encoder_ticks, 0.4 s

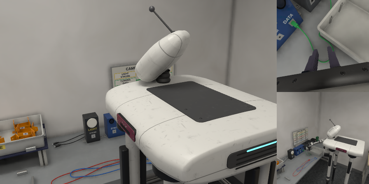R joints 71 102 -94 125 66 -88 96, 708 -147 107, 35 -40 -85, -66 -75 8, 26. Torso joints 603. Base. Camera -586 420 838, 87 -37 -32, -40 -92 -3
2855,3206,980,3472,2803,1050,3144,26,603,0,0,2048

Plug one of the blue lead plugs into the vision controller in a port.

2840,3218,983,3534,2891,921,3379,26,605,0,0,2048
